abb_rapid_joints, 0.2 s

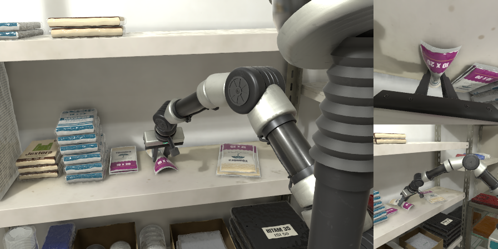R joints -20 42 7 77 -36 28 45, 731 265 1118, 64 6 -77, -11 99 -1, 30. Torso joints 281. Camera -356 350 1602, 94 -16 -31, -18 -98 -2
MoveAbsJ [-20.5,41.5,6.9,76.5,-36.4,28.0,45.2], vmax, fine, tool0;
g_MoveTo 30.2;
Set_torso [281.2];

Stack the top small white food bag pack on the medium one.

g_MoveTo 29.4;
